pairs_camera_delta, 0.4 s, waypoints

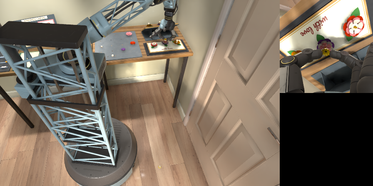R 210 -445 1486, -2 64 77, -91 -32 24, 18, tips 0 -22 158, 30 119 162, 0 19 160, -30 119 162. Camera 1691, 0 -66 -75

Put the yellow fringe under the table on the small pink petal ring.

position x=+0 y=+11 z=+11 rotation rx=+0.0 ry=+0.0 rz=-0.1 grip=-1 thumb thumb_x=+0 thumb_y=+0 thumb_z=+0 index index_x=+0 index_y=+3 index_z=-3 middle middle_x=+0 middle_y=+0 middle_z=+0 ring ring_x=+0 ring_y=+4 ring_z=-3
